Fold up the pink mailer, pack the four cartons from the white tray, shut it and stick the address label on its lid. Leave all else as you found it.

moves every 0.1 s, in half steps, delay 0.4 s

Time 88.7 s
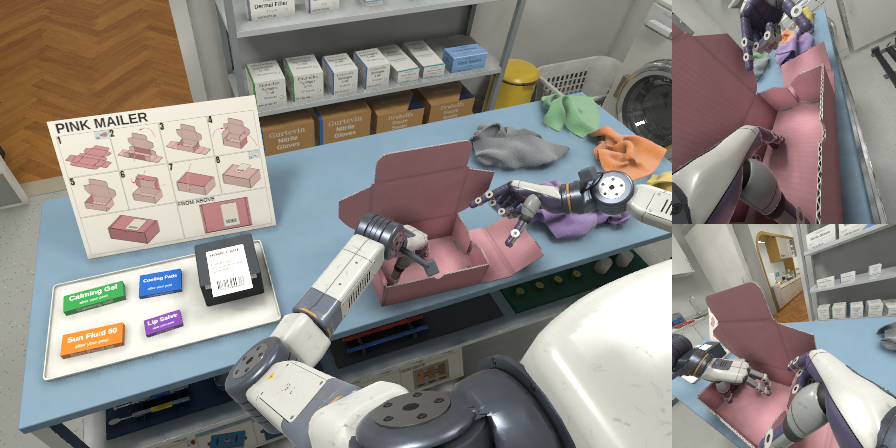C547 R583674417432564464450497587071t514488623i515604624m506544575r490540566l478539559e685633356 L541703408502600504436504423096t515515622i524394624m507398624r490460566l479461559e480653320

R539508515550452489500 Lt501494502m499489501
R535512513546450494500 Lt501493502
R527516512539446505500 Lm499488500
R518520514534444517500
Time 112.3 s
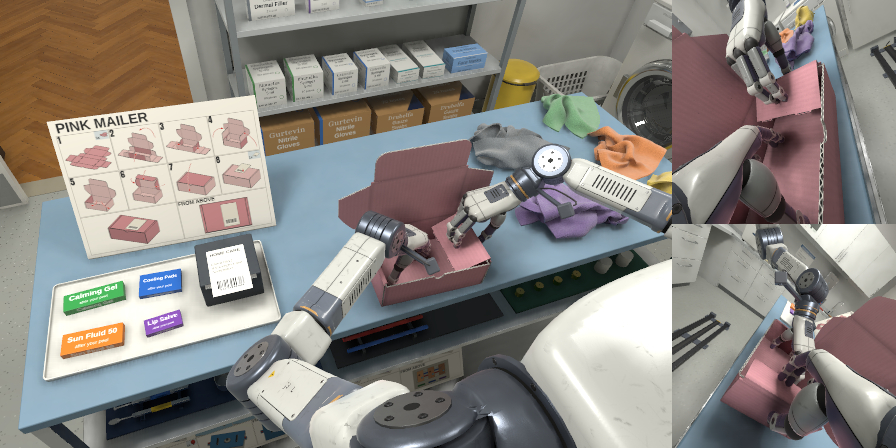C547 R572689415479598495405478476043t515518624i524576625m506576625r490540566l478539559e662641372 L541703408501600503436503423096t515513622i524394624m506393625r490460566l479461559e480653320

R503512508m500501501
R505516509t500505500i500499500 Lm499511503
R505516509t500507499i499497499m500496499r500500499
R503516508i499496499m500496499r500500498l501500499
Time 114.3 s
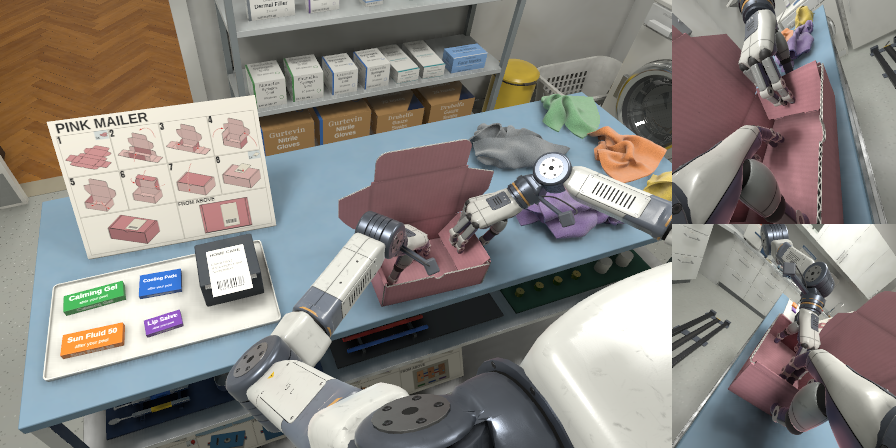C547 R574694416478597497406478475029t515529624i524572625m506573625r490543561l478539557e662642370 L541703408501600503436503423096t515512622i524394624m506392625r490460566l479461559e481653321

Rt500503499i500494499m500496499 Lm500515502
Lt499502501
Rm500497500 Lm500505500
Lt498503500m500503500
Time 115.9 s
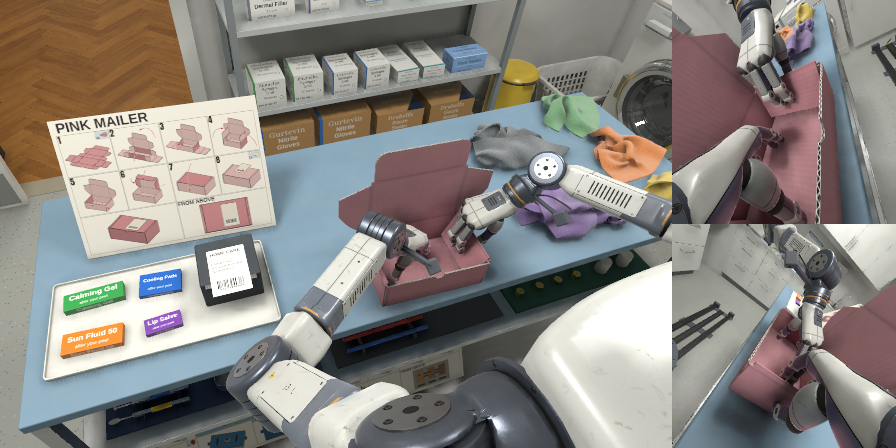C547 R574694416486599500404487476020t515532623i523567625m506568625r490543558l478539557e661641372 L541703407500600503437502423096t512508624i524394624m505395624r490460566l479461559e481653320

R513564490494502479500t501512497m500497499 Lt506509497
R513560490494502482500t501513496i500496499m500497499 Lm503501503
Rt502515496i500496499m500497500r500499506l500501499 Lt506508497
Rt502516495m500497499r500499506
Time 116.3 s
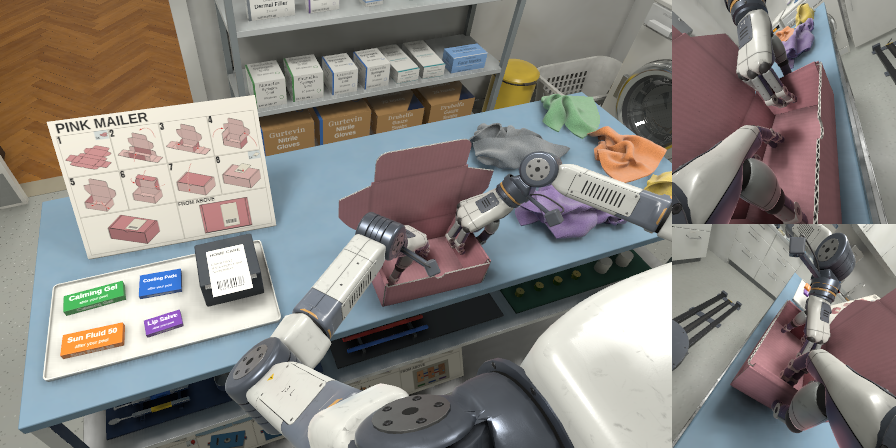C547 R574696416497600503403498476016t515532623i523562624m506564624r490543556l479539556e659640374 L541703407500600504437503423096t513510623i524394624m505394624r490460566l479461559e480653320

Rt502517495i499495499m500497499 Lt506508497
Rt503518494i499495498m500497499r500499506 Lt505505498
Rt503519494i499494498m499496499
R517548492485500507500t503520493r500499505 Lt505504499
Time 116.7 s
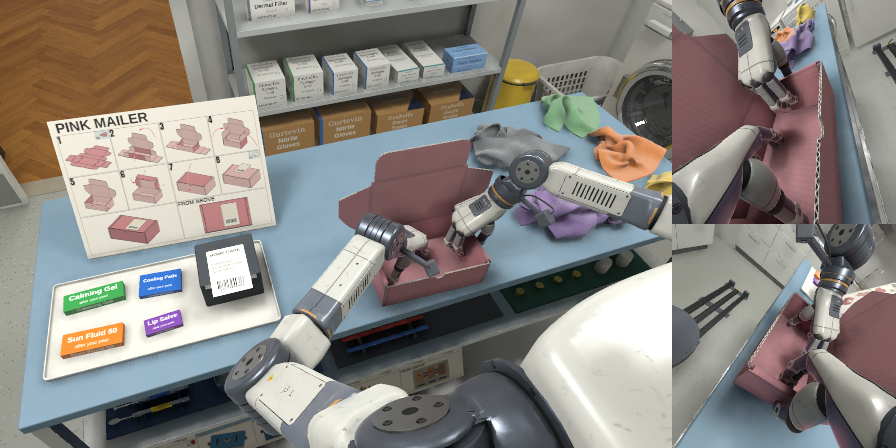C547 R574697416507600506403508477013t514532623i523560624m506561623r490542555l479540555e657639376 L540703407500600504437504423096t514512623i524394624m506393625r490460566l479461559e480653320

R521536494482500522500t503521492i499493498m500496498l501500499
R524524494482500529500t503523492m500496498 L495550491t505503499m502502502
R526514498483502531500t504525491m500496498
R524508499485502529500t505528490i499492497m500494498r501498502 Lt503502499m501503502
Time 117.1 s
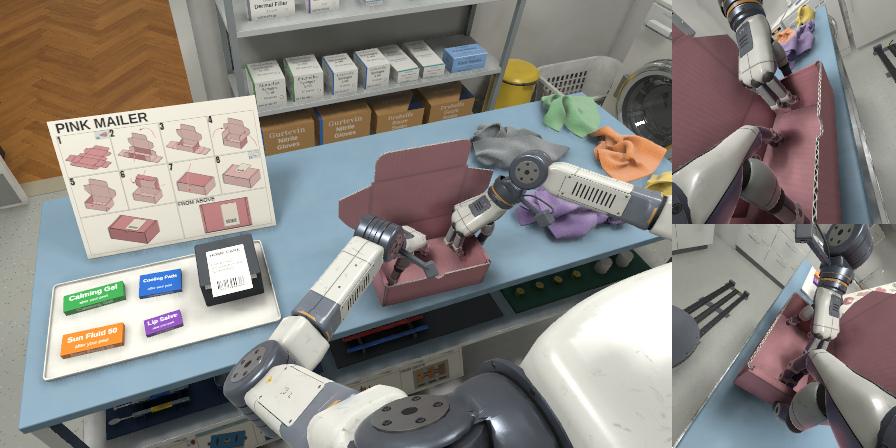C547 R573697416507600505403508477012t514532623i523559624m506560623r489542554l478540555e657639376 L540703407501600505437504423096t515515622i524394624m506393625r490460566l479461559e480654319

R520500502487504525500t505529489i499490497m500493498e520506480 L495550491486500505500t503501500
R511500504489502516500t505528489i499488496m499491497r500498500l500501499e511500489 Lm499503503
R506502505492502509500t505528488i498486495m499488495 L493550491t503500500
Rt505528488i498487495m499489495
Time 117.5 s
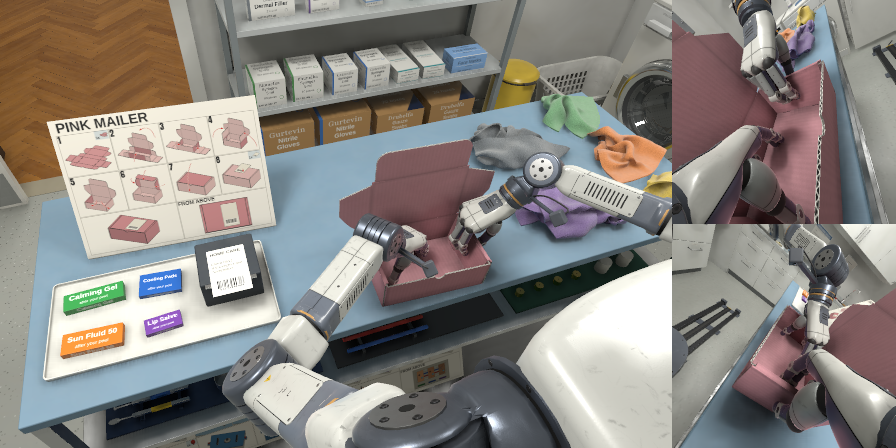C547 R575695415488599498404488475011t513532624i522558624m506559622r489544558l479540554e661641372 L540703407501600504436504423096t516515622i524394624m508393625r490460566l479461559e480654319

Rt505529487i498486495 Lt503498501m498502503
Rt505530486i498485494m500488494 Lt503498501
Rt506532485i498484493m500487493r500500498 Lt503498501m497503503
R502512503t506533484i498483493m500486493l500500499 Lt503497501
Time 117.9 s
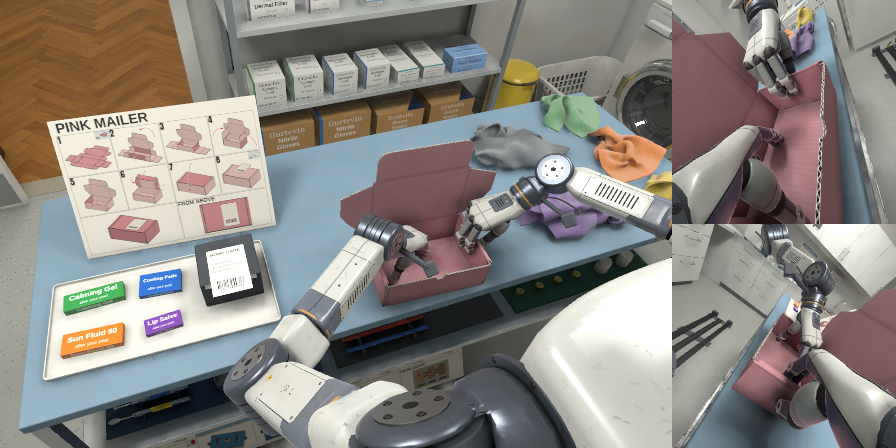C547 R576694415479598495405478476004t513537623i522556624m506557623r490543559l478541553e664642370 L541703407502600504436505423096t516515622i524394624m508394625r490460566l479461559e480654319

R504522505
R502532503496500495500t506535482i495483492m499485492 Lt503496501
R504540502499500488500 Lt504496501m497504502
R501548502499500483500t506538480m495486493 Lt506497501
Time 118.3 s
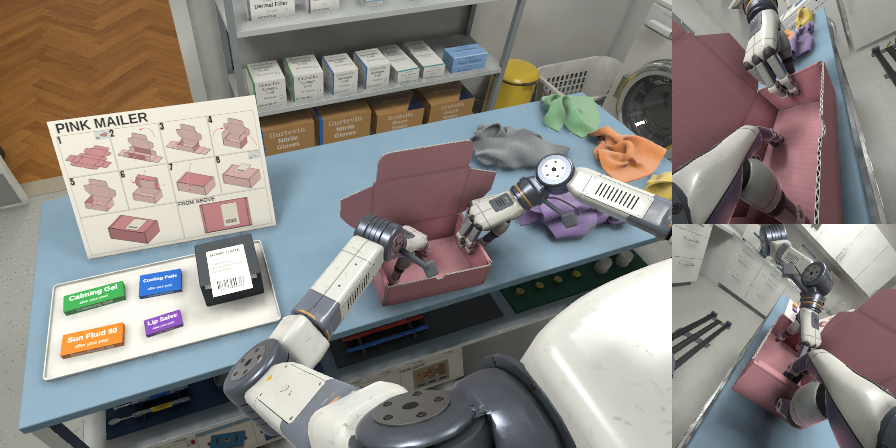C547 R576694415479598494405478476004t513537624i524556625m506557623r489543558l478541553e664642369 L541703407502600504436504423096t515515622i524394624m508393625r490460566l479461559e480653319

R500554500499500476500 Lt505497501
R497558500499500470500t506539478i498481491m497485492r500499499l501501499
R494564502501500466500 Lm499507502
R494566502500500467500t508540477m503484492 Lt505497501
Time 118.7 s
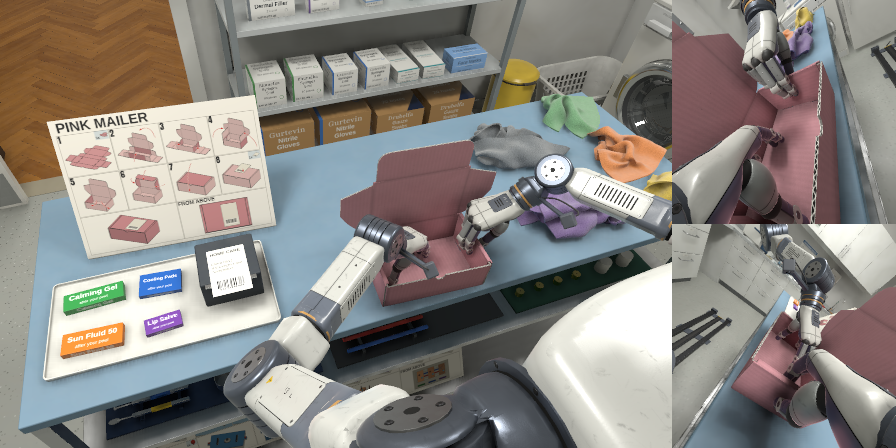C547 R576695415481598497405481477003t514538624i522555625m510556623r490544557l478541552e663642370 L541703406501600504436504423096t514513622i524394624m506391625r490460566l479461559e480653319

R498564501498500474500i492484492r500500501
R503562500496500482500 Lm500508503
Lt505496502m500509504
Lt506496502
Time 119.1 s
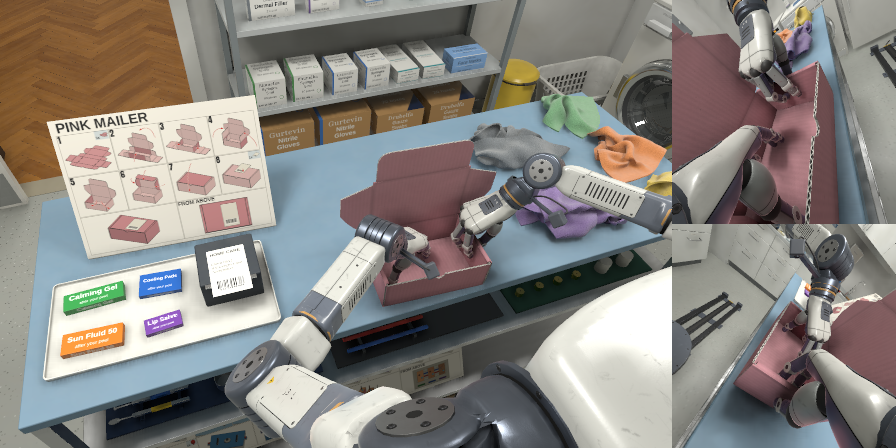C547 R575696415499600502403499477002t514536624i528553624m502554622r490543554l478542551e661640373 L541703406501600504436504423096t513513622i524394624m505391625r490460566l479461559e480653319

R508558501i492488494 Lm500510503
Lt505495501m500510503
Lm500511503
Ri498484492
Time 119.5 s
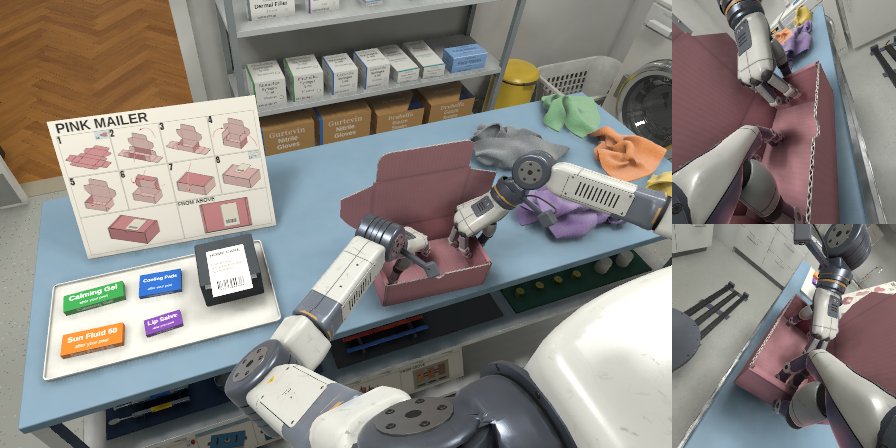C547 R574696415507600504403508478002t515534624i528551623m505553621r490543555l478542551e658639376 L541703406501600504436503423096t514513622i524394624m506391625r490460566l479461559e480653320

R506558501492500496500t506540479i499486494m501490495 Lm500512503
R506560501t505534485i501490496m501493498
R506562501492500493500t504529488i502492497m500496499 Lm500513503
R507566499t503526490i500494498m499497500 Lm500514503
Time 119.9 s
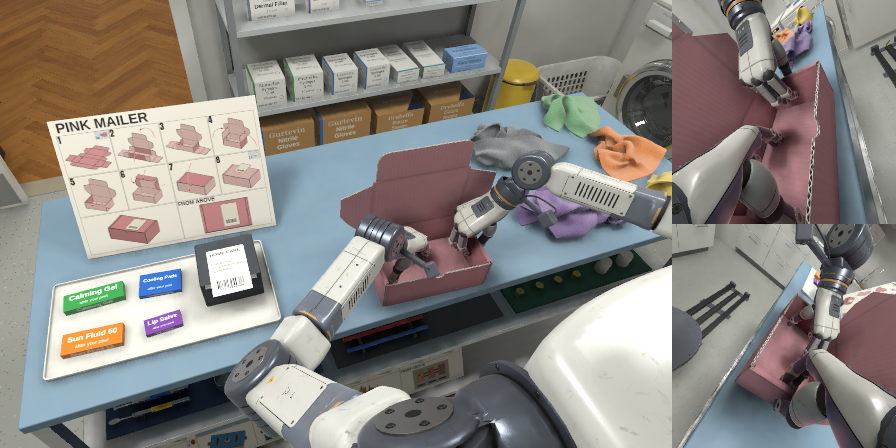C547 R575697415508600504403508477003t514535624i521552623m505553621r490543554l478542551e658639376 L541703406501600504436503423096t514513622i524394624m506391625r490460566l479461559e480653319

R507568499t503523492i500496499m500499501 Lt505495501
R508568501t502522492i499497499 Lm500515503
Rt502522493i499498499 Lt505494501m499516503
Rt502522493m500501500 Lt504495501
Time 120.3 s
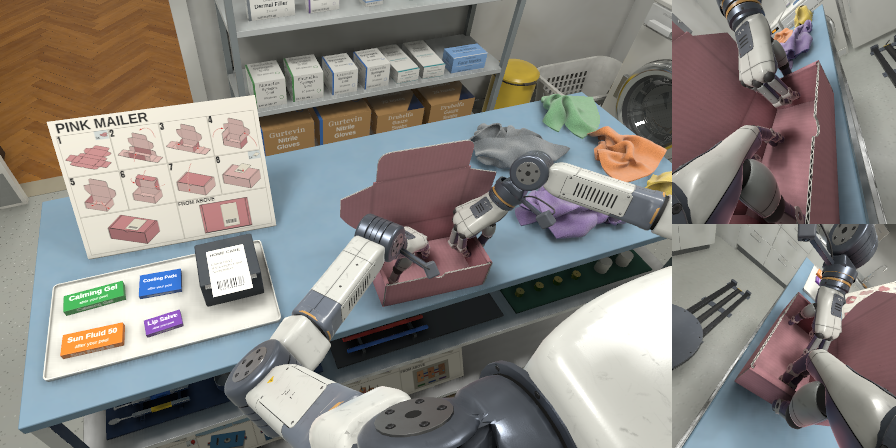C547 R574697415510599505403511477003t515534625i523552623m506552621r490543553l478542551e657639376 L540703406501600504436503423096t514512622i524394624m506390625r490460566l479461559e480653320

Rt502521494i500499500 Lt504496500m499518503
hold
R513562500t502521494 Lm500519503
Lt505495501m500519503
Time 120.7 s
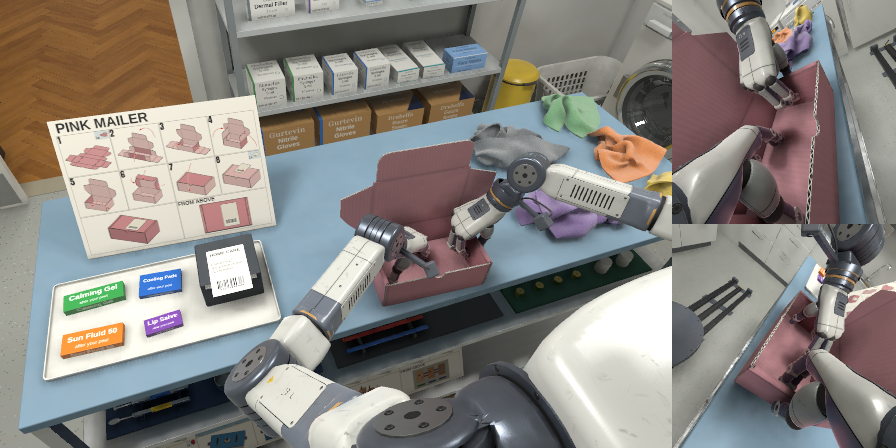C547 R574698415510599506404512476005t515531625i522551623m506552622r490542550l478542551e657639376 L540703406500600503436503423096t514512622i524394624m506390625r490460566l479461559e480653320

Lt505494502m500520503
hold
R516548501486502505500t501511497r500500503 Lt504494502m499521503
R517526502485502509500t500501500r500500501
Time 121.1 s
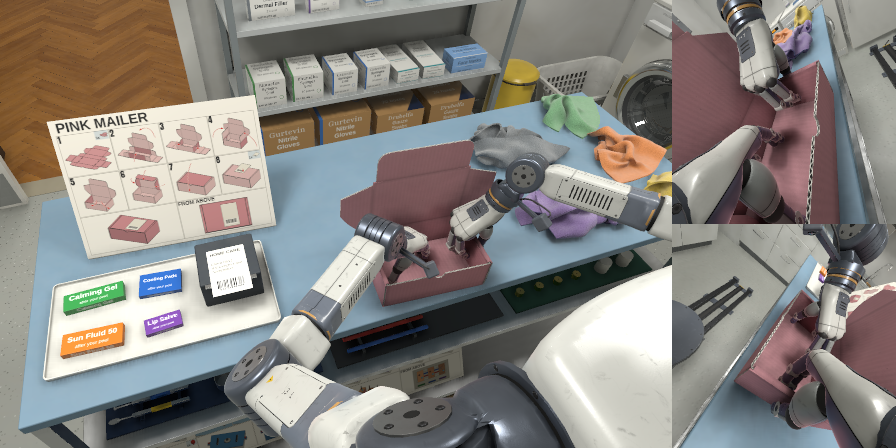C547 R574698415511599507404512476006t515530626i523551623m506553622r490542550l478542551e656639376 L540703406501600503436503423096t514513621i524394624m506390625r490460566l479461559e480653320

R517510502484504512500t500498500i500502500m500502500 Lm499521503
R518496504487504515500t501497499i500505500m500505500 Lt504493501
R516478505490504513500t501493499i501513501m500512501r500498502l500499501 Lt503493501
R512458506493504511500t501483499i501525503m500524503r500498505l501497503
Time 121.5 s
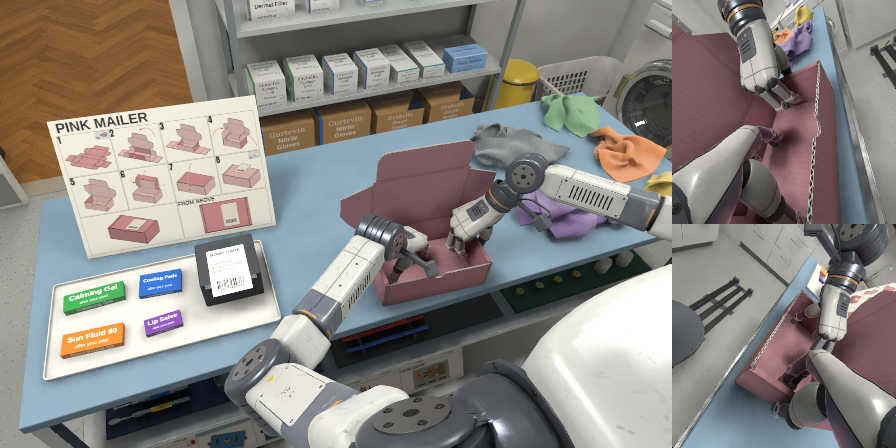C547 R574699415510599506404511475007t515529626i522550623m506553622r490542550l478542551e656639376 L541703407501600504436503423096t515515621i524394624m507392625r490460566l479461559e480653320

R503438508495502509500t500475499i501534502m500529503r500498508l500499503e522476506 Lm498520504
R498428507496500511500t500479499i500529500m500527501r500499508l501499506e522472508
R509428511496506511500i500517499m500516500r500500508
R529434518491514512500i500506500r500501505l501499504
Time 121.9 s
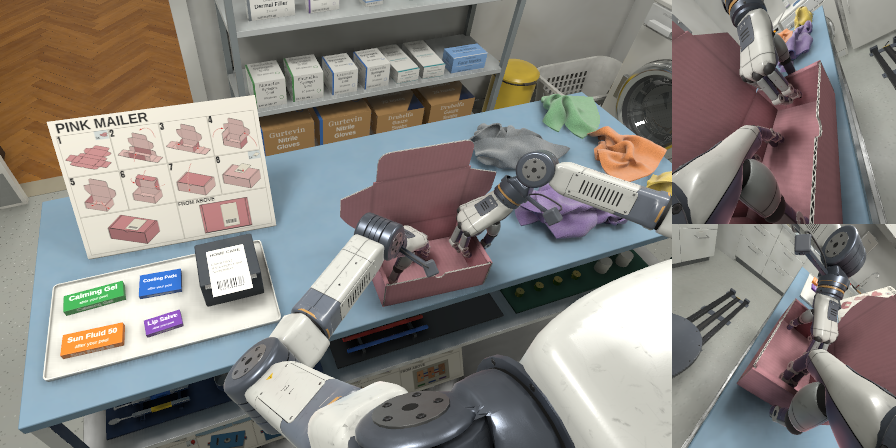C547 R576695414503600500403503476023t515523625i523560624m506562623r490541552l478541552e660639375 L541703407501600504436503424096t516515621i524394624m507393624r490460566l479461559e480653320

R545452526489530511500t500499500r500501503
R548474529483548511500r500500502 Lt502493502
R546488530482560509500r500500502
R545494528482564509500
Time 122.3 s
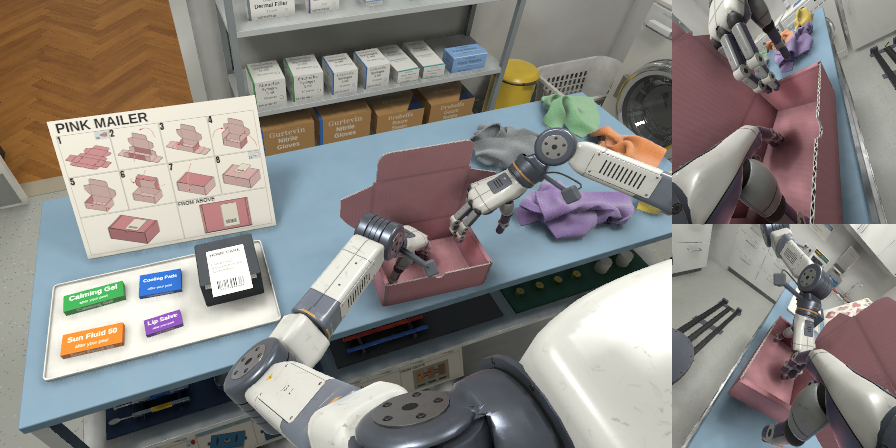C547 R577679414496600498402496479078t515500624i524594625m506593625r490540563l479539558e665634375 L541703407501600504436504424096t516514621i524394624m507394625r490460566l479461559e480654319

R542496528482566509500
R539496530483566511500
R530498532487564515500
R523500536490564520500 Lm498518504
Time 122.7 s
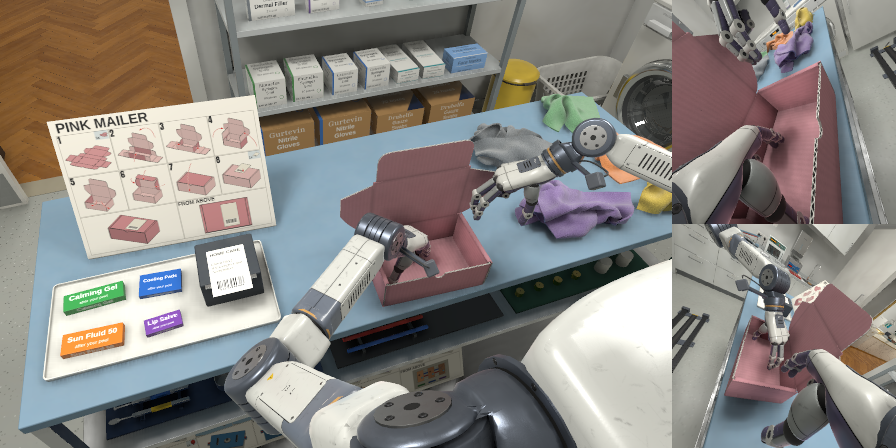C547 R587672419486599490402488514079t515499624i524594626m506594625r490540565l479539559e675629370 L541703407502600504436504424096t516515621i524394624m507394625r490460566l479461559e480654319

R515504536493564521500
R513506536496564521500
R510506535496564521500 Lm498518503
R509506534494562522500
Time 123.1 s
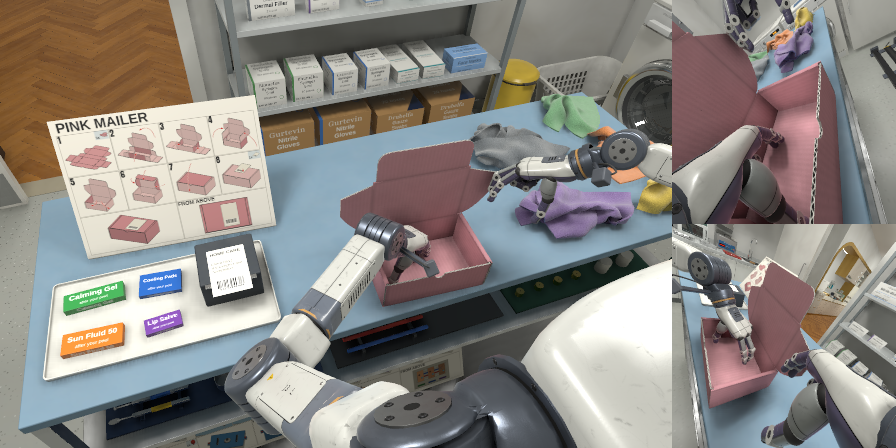C547 R594670423472595490420483558079t515499624i524594626m506594625r490540566l479539559e686625362 L541703407502600504436504424096t516515621i524394624m507394625r490460566l479461559e480654319

R506504531496550518500 Lt502494501m498517503
R503506520497528510500
hold
hold
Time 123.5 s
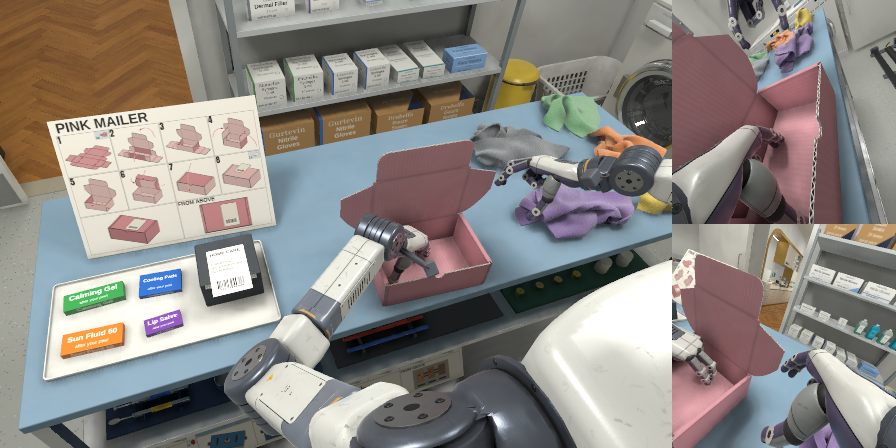C547 R596670430456590503456476587079t515499624i524594626m506594625r490540566l479539559e691623356 L541703407502600504436504424096t516514622i524394624m506394626r490460566l479461559e480654319

Lm498517502
R499506508500500500500
hold
hold
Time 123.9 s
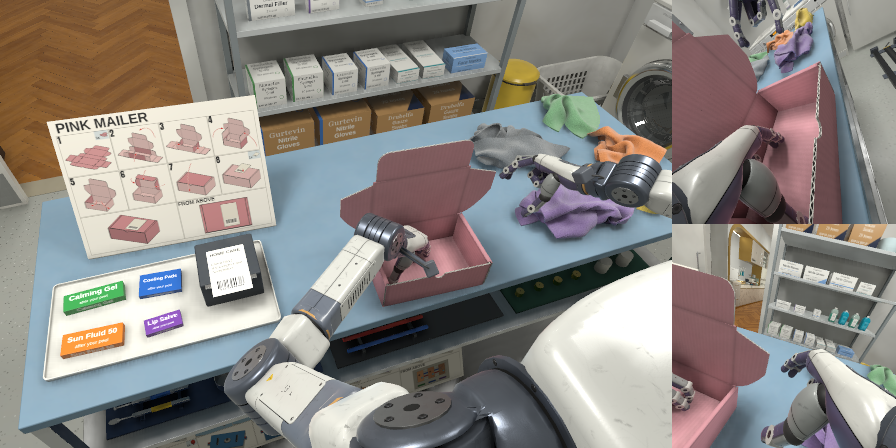C547 R597670432452587510474474593079t515499624i524594626m506594625r490540566l479539559e690629352 L541703407502600504436504424096t516514621i524394624m506394626r490460566l479461559e480654319

hold
hold
Lm499516503
hold
hold
hold
hold
Lm498516504
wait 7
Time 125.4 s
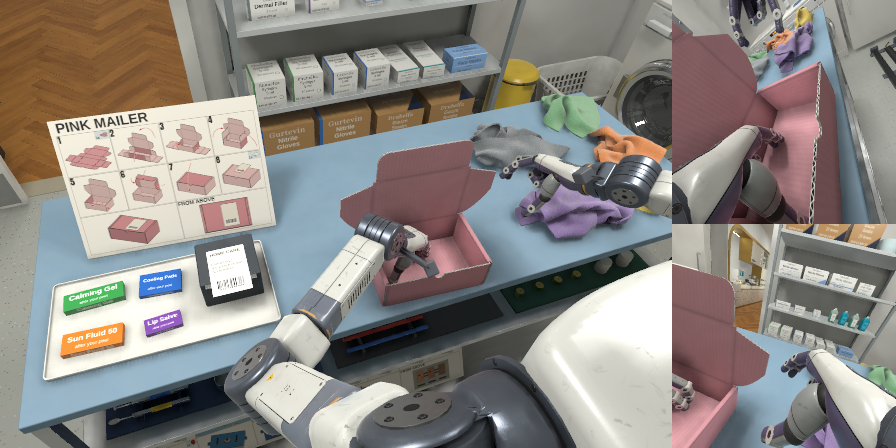C547 R597670432451587511474474593079t515499624i524594626m506594625r490540566l479539559e690629352 L541703407501600504436504424096t516514621i524394624m506394625r490460566l479461559e480654319

Lt501494501
hold
hold
hold
hold
hold
Lm498516503
hold
hold
hold
hold
Lm499516503
hold
Lt501494502
hold
Lt501493502
hold
hold
Lm498514503
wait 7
Lm499514503
hold
hold
hold
hold
hold
Lm498513503
hold
hold
hold
hold
Lm499513503
hold
hold
hold
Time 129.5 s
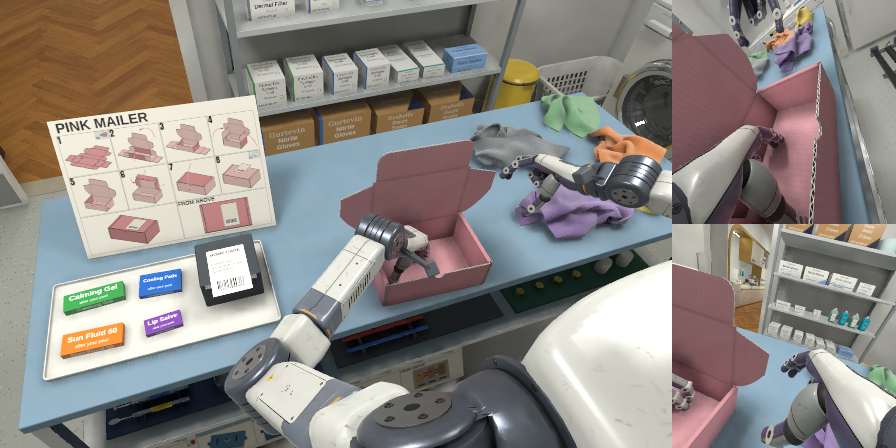C547 R597670432451587511474474593079t515499624i524594626m506594625r490540566l479539559e690629352 L541703407501600504436504423096t515514622i524394624m506394625r490460566l479461559e480654319

hold
hold
hold
hold
hold
hold
hold
hold
Lm498513504
hold
hold
Lt501494501
Lm498513503
hold
Lt501494501
hold
hold
hold
hold
hold
hold
hold
hold
hold
hold
Lm499513503
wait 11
Lm498514503
hold
hold
hold
hold
hold
hold
Lt500493502
hold
hold
hold
hold
Lt501493502
Lt501494501
R496506508
R479506509
R457508510499502498500 Lt501493502m499513503
R443510511500502497500
R442510510500502497500
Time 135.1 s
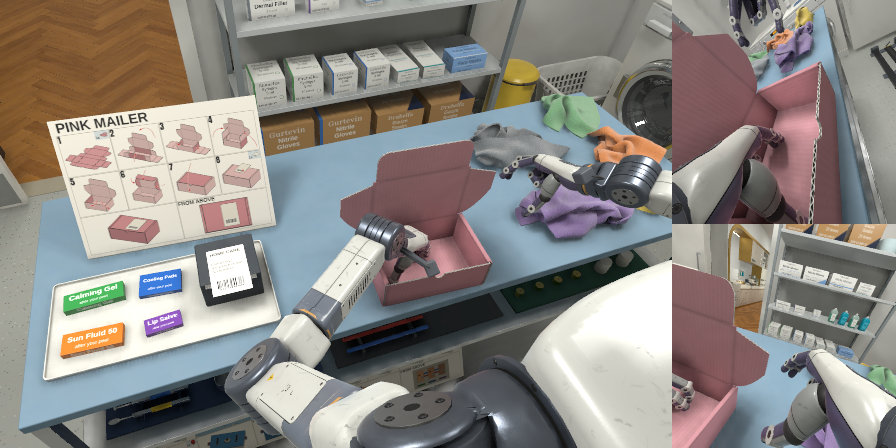C547 R597670432451587511474474593079t515499624i524594626m506594625r490540566l479539559e690629352 L541703407501600504436504423096t515514622i524394624m506394625r490460566l479461559e480654319

R465506487
R491504459 Lt500493501
R506504442 Lm498512503
R500504439
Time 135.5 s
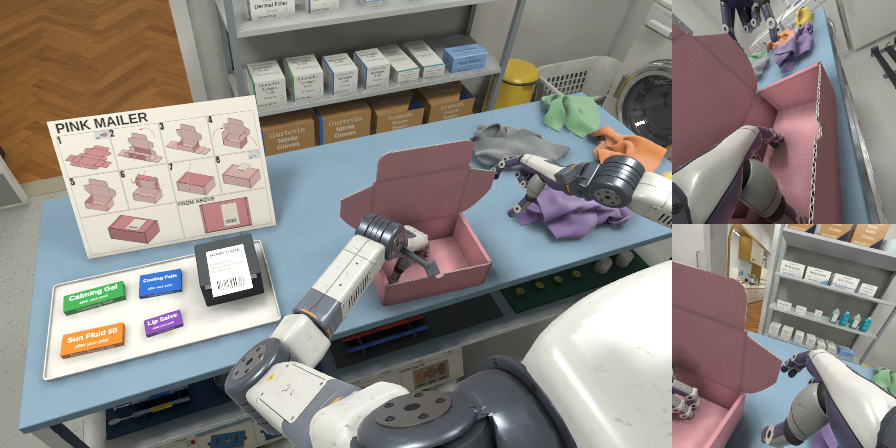C547 R589670433452587512474474593079t515499624i524594626m506594625r490540566l479539559e685636354 L541703407501600504436504423096t515515621i524394624m506394625r490460566l479461559e480654319

R486506443
R468506449 Lt501494501
R448502462e474534495
R434500478
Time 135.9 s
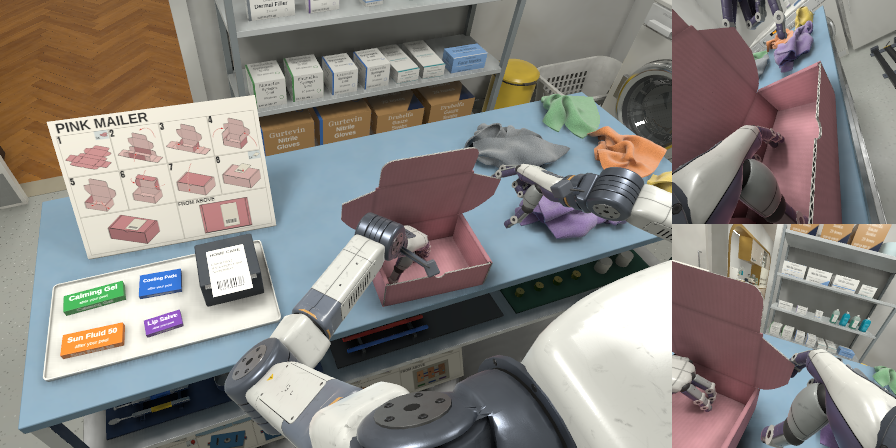C547 R587670423453587512475474593080t515499624i524594626m506594625r490540566l479539559e684639351 L541703407501600504436504423096t515514621i524394624m506393625r490460566l479461559e480654319

R428500498i502496500
R428502518i503497500
R433504537i503497500 Lm499513504
R442506553
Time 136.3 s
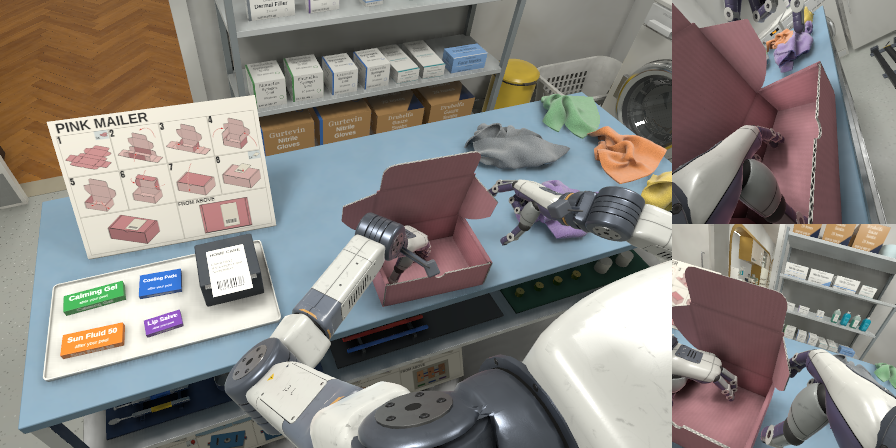C547 R581670413453587512476474593081t515499624i522596625m506594625r490540566l479539559e684643346 L541703407501600504436504423096t515514621i524394624m506393625r490460566l479461559e480654319

R454512564i502501500
R464516568
R478514553i501503500
Ri499502500m501502500
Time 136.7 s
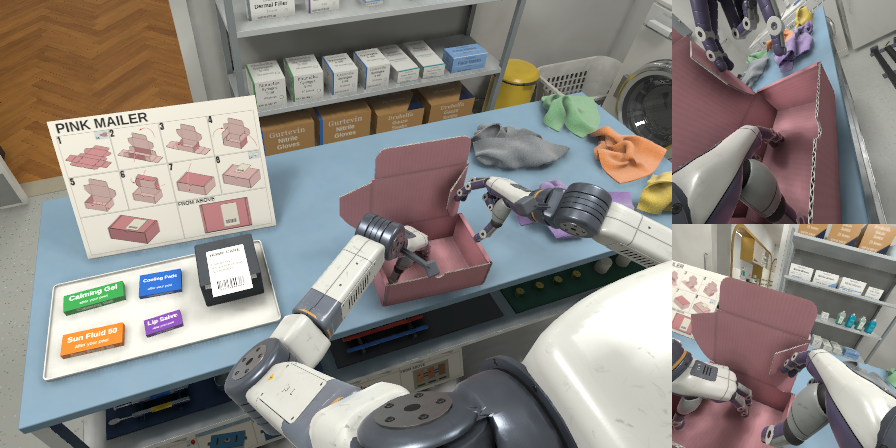C547 R567669415453587512475474593078t515499624i524591625m506594625r490540566l479539559e671651351 L541703407501600504436504423096t515514621i524394624m506393625r490460566l479461559e480653319

R495506514m501504500
Ri498501500m501505500
Rm501505500 Lm499514503
R501506507m501506500
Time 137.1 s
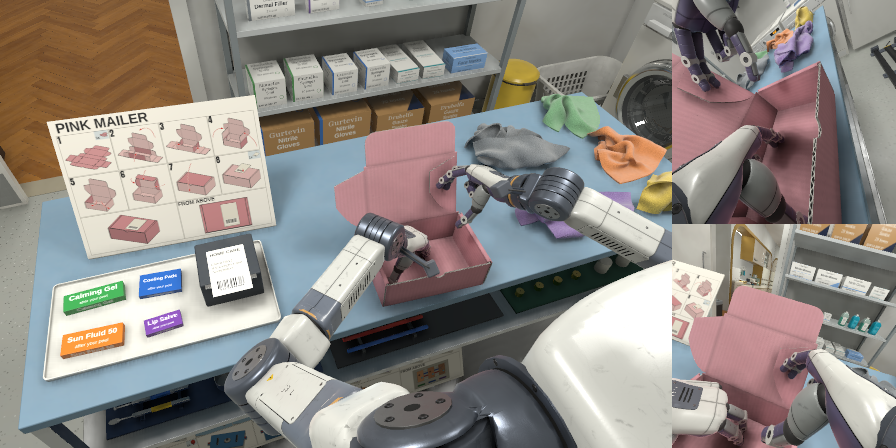C547 R562671425453587512475474593078t515499624i525594625m506591625r490540566l479539559e662653358 L541703407501600504436504423096t515514621i524394624m506393625r490460566l479461559e480653319

R518504478
R543500441m500506500e562486459 L489550493
R576500431 L490528490
R596500448499500498500m499500500 L493498488
R593496473497486490500m500497500 L495458491m499516503
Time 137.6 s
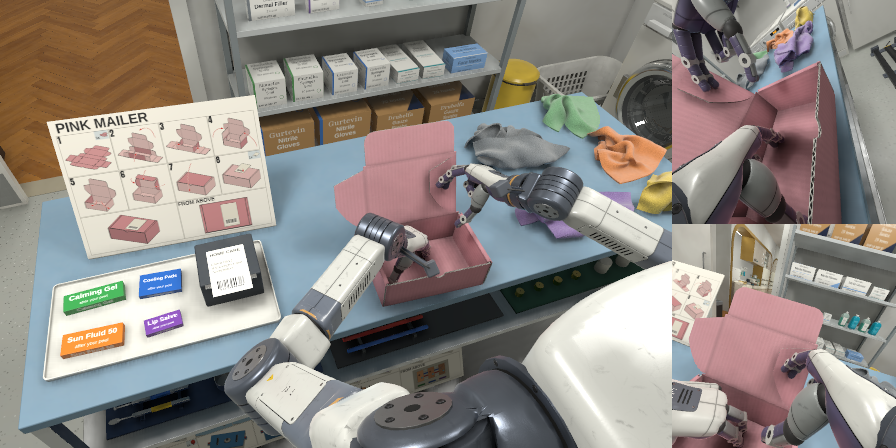C547 R562671425453587512475474593079t515499624i523594625m506592625r490540566l479539559e662654358 L541703407501600504436504423096t515513621i524394624m506393625r490460566l479461559e480653319

R577484491498468481500m500497500 L496418495492500503500t500502501
R568474500499458476500 L492394496t499504501m501496499
R567476501499456473500 L481396492498498501500m501489498
R550488496504456476500 L456420479498494501500m501489498
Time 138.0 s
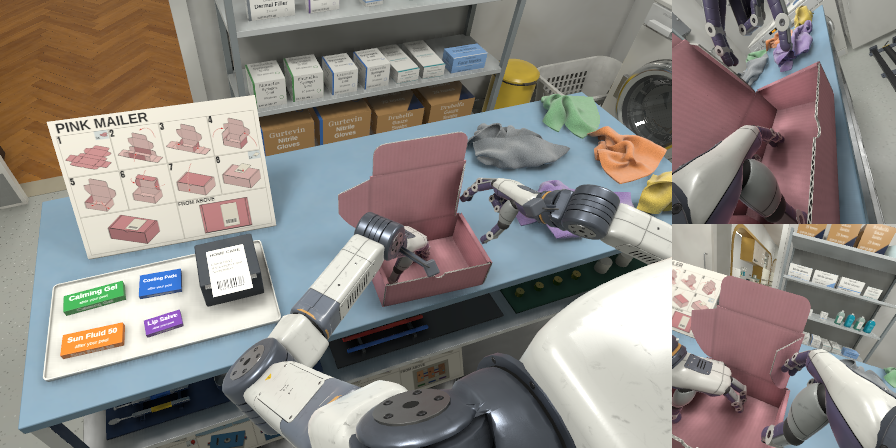C547 R575670413453587512475474593081t515499624i523594625m506598625r490540566l479539559e678648348 L540702406501600502436502423096t516509622i524394624m505394626r490460566l479461559e479653319

R527502489509456483500 L430444466497492500500m500493498
R511514484513458487500 L409466454497490500500i500501501m500497499
R506516482514458489500 L399474452500488500500
R506516482514458489500 L386484457500482500500
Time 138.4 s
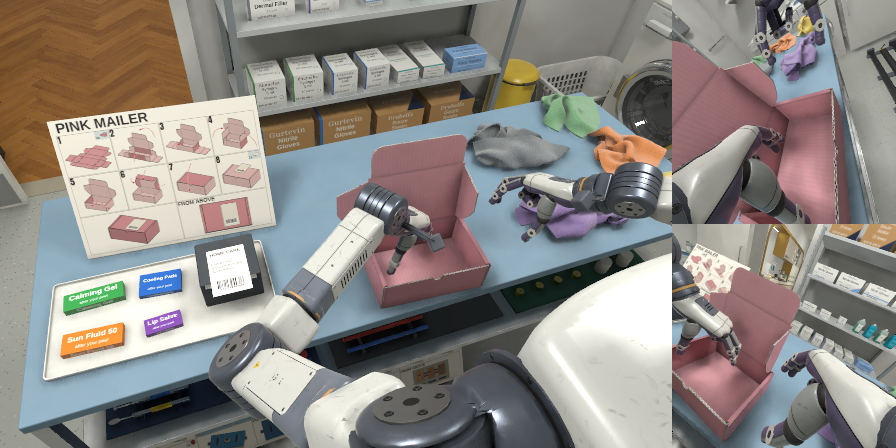C547 R590667412466594501449480584080t515499624i523595625m506595625r490540566l479539559e693623352 L538684404499600499437499423096t515512623i524394624m506400627r490460566l479461559e474648322

R506516482514458489500 L375492466500476500500
R508516484514458489500 L367496472498472501500e440466423
R506516482514458489500 L365498473498470501500
R506512488509470493500 L365498473499470498500
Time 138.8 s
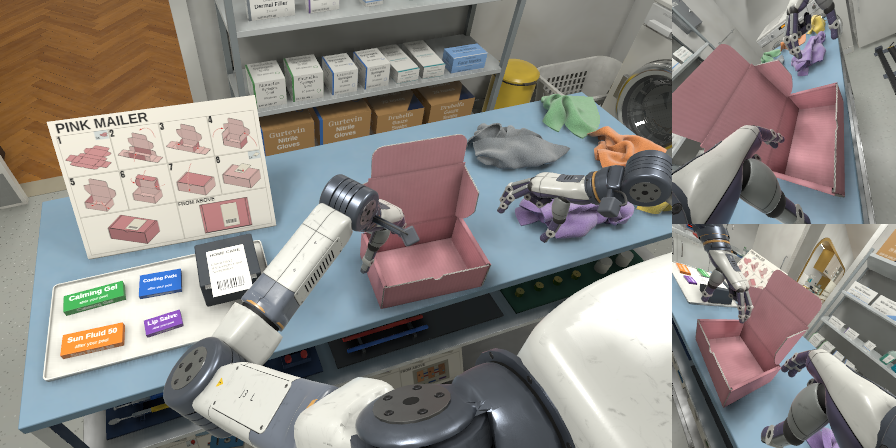C547 R595668409476597500424481563080t515499624i523595625m506595625r490540566l479539559e696614353 L522675396499600499442499418096t515512623i524394624m506394625r490460566l479461559e462644312

L364498472500470500500
L364498472500470500500
R500502500500500500500 L364498472500468500500
L365498473500470500500
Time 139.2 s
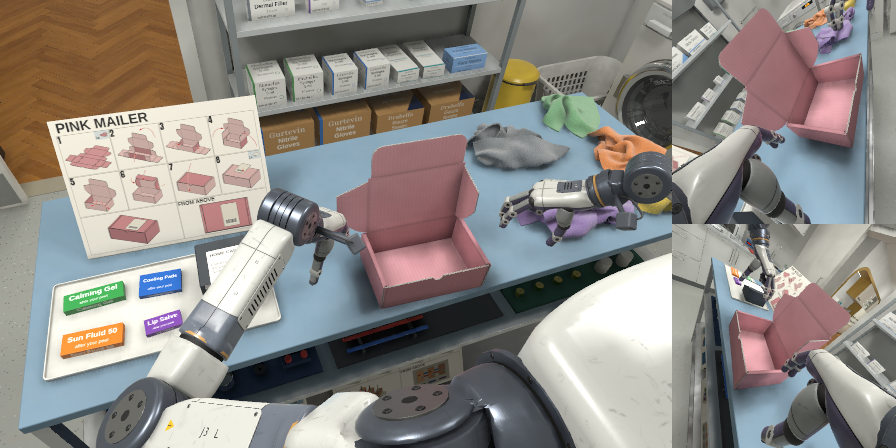C547 R596671406483598504408482536080t515499624i523595625m506595625r490540566l479539559e696613354 L495673390499600499459498409096t515512623i524395624m506394625r490460566l479461559e450638296

L365498473498470501500
R500500500 L365496473498470501500
L367498472500470500500
L365498473501470502500
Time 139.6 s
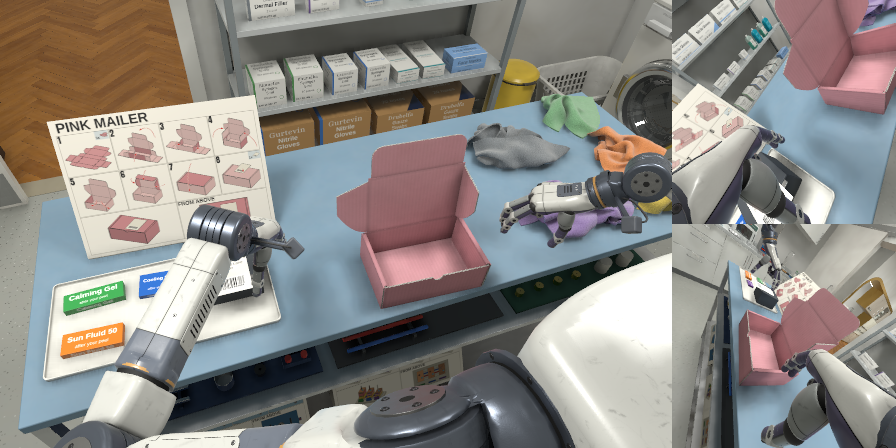C547 R597672405483598505406483530080t515499624i523595625m506595625r490540566l479539559e696613354 L467672384500600499479499402096t515512623i524395624m506394625r490460566l479461559e443630281

L361498471501468502500
L365498470498468501500
L364496472498468501500
L368496474500470500500
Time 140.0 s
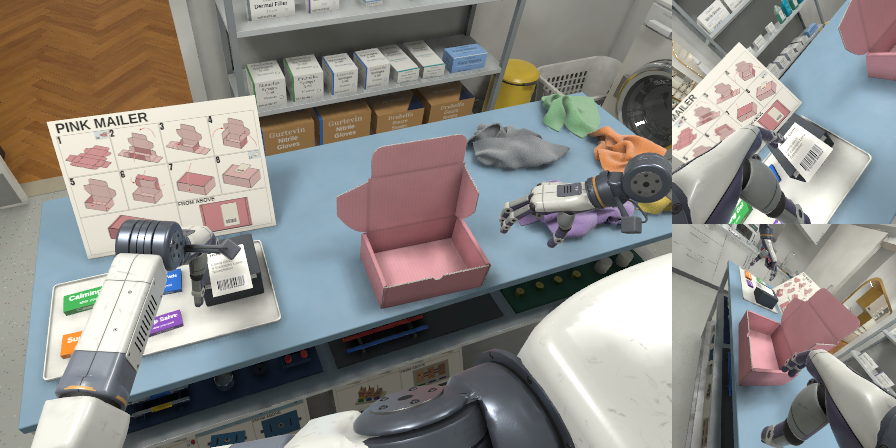C547 R597672405483598505406483530080t515499624i523595625m506595625r490540566l479539559e696613354 L440672378501600498500498400096t515512623i524395624m506394625r490460566l479461559e439623273

L366496475501470502500
L365496473500470503500
L368496474500470503500e499494541
L410500482500480500500
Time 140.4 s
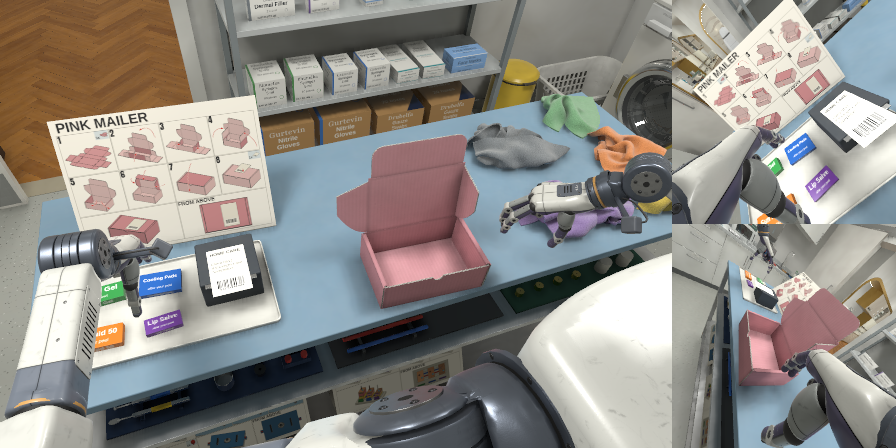C547 R597672405483599505406483530080t515499624i523595625m506595625r490540566l479539559e696613354 L411671372501600498523498403096t515512623i524395624m506394625r490460566l479461559e438620271

L461500492
hold
hold
L500500500
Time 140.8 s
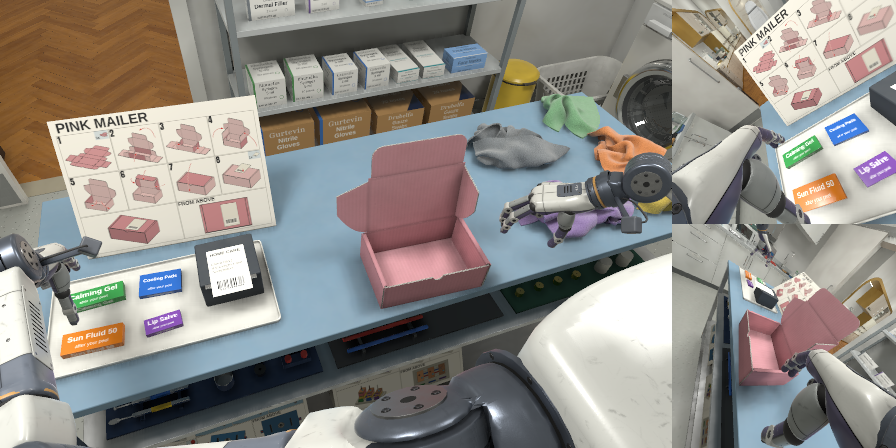C547 R597672405484599505406483530080t515499624i523595625m506595625r490540566l479539559e696613354 L384670366501600499543498410096t515512623i524395624m506394625r490460566l479461559e438620277

hold
hold
hold
hold
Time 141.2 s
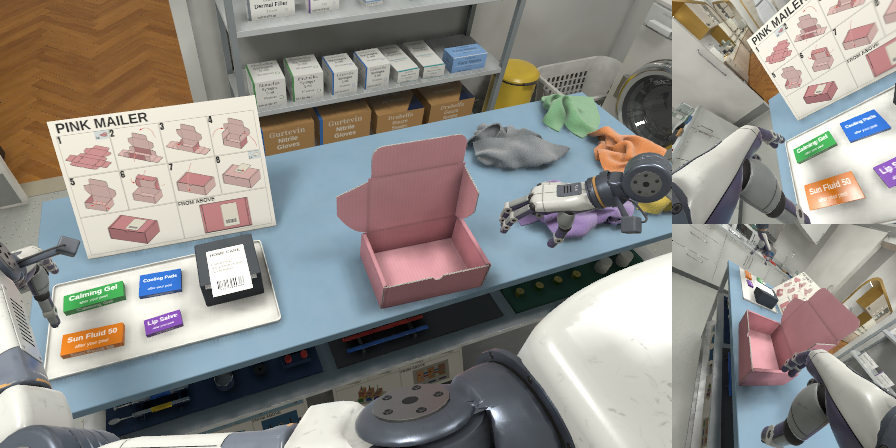C547 R597672405484599505406483530080t515499624i523595625m506595625r490540566l479539559e695613354 L379670365502600499546498411096t515512623i524395624m506394625r490460566l479461559e438619279

R502498496 L502498499
R502498493 L500496497
R502498496 L499496496
hold
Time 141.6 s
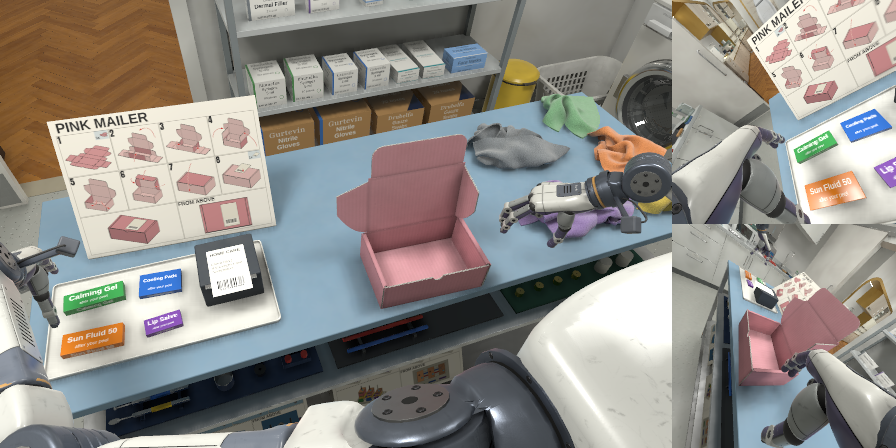C547 R597672405484599505406483530080t515499624i523595625m506595625r490540566l479539559e695613354 L379670365501600499546498411096t515512623i524395624m506394625r490460566l479461559e438619279

hold
R500500500
hold
hold
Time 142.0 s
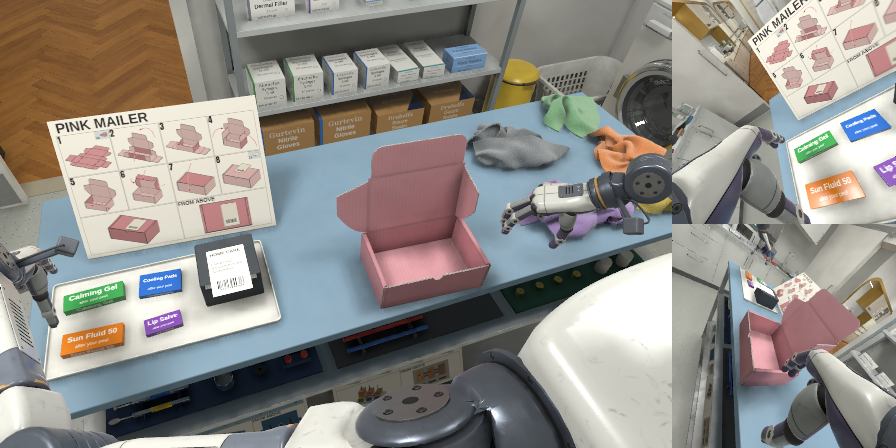C547 R597672404484599505406483530080t515499624i523595625m506595625r490540566l479539559e696613354 L379670365501600499546498411096t515512623i524395624m506394625r490460566l479461559e438619279

hold
B500501499
B500509489
B500521472
B500532458
B499534457
B498525469
R500500500
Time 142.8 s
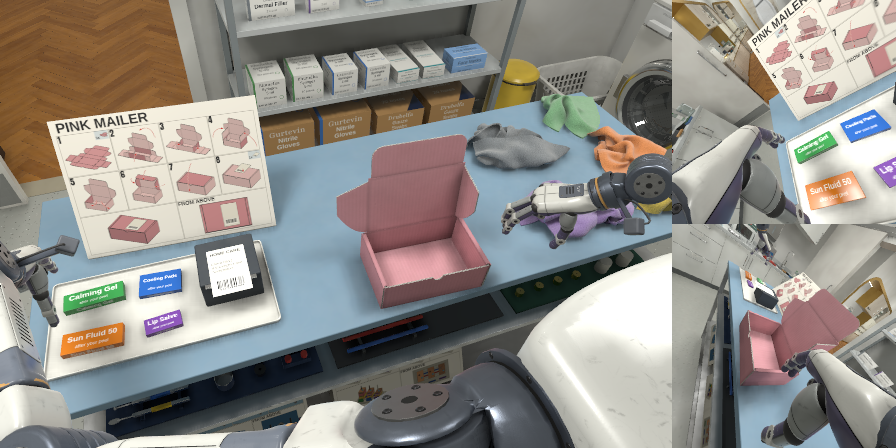C547 R598672404483598505406483531080t515499624i523595625m506595625r490540566l479539559e696613352 L379669367501600499545498411096t515512623i524395624m506394625r490460566l479461559e437619280

hold
hold
hold
hold
